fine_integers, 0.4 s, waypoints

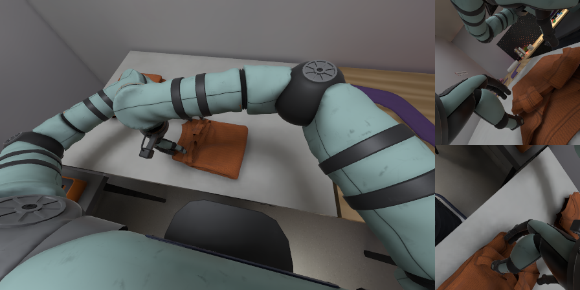R 319 195 859, 1 -55 -83, 6 83 -55, 47, tips 13 9 105, 18 69 105, 3 69 105. L 452 170 859, 1 -52 -86, 5 86 -52, 47, tips 13 -9 104, 18 -69 105, 3 -69 105. Base. Head 12 52. Camera 174 18 1267, 42 13 -90, 20 -98 -4
31870,19452,85904,855,29823,-8962,4657,1276,947,10451,1750,6854,10522,332,6874,10548,45159,17021,85891,772,30013,-8344,4668,1275,-940,10428,1756,-6852,10512,344,-6883,10519,0,0,0,2103,9066

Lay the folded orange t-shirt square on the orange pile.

32354,26234,89930,879,31356,-1627,4698,1287,956,10453,1740,6886,10581,333,6882,10545,45580,23852,89866,900,31344,-1411,4706,1283,-950,10430,1750,-6849,10492,358,-6843,10482,1,0,0,2126,9044
